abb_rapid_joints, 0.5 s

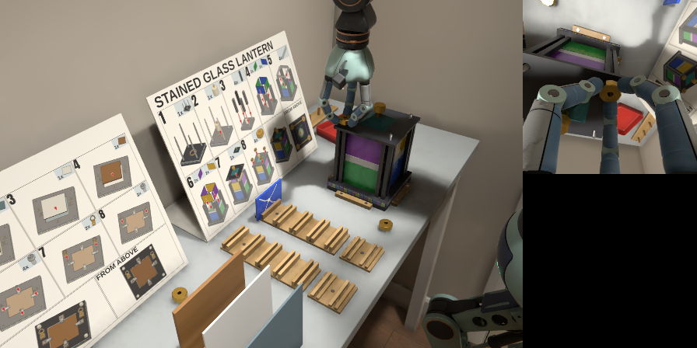R joints 1 6 115 0 49 23, 388 -9 961, 0 0 -100, 91 -41 0, 21, tips 0 -18 147, 16 9 146, -16 10 146. Torso joints 216. Base. Camera 158 774 1396, 39 -71 -58, -89 -46 -3
MoveAbsJ [1.2,5.6,115.2,0.0,49.0,22.8], vmax, fine, tool0;
g_MoveTo 20.5;
Set_thumb [0.0,-17.7,146.7];
Set_index [15.8,9.3,146.5];
Set_middle [-15.9,9.9,146.0];
Set_torso [216.0];
Set_base [0.0,0.0,0.0];

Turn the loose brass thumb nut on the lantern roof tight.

MoveAbsJ [1.2,5.7,114.8,0.1,49.6,88.7], vmax, fine, tool0;
g_MoveTo 5.5;
Set_thumb [0.0,-3.5,139.8];
Set_index [-1.6,-1.1,136.6];
Set_middle [-0.6,-0.1,137.2];
Set_base [0.0,0.1,0.0];
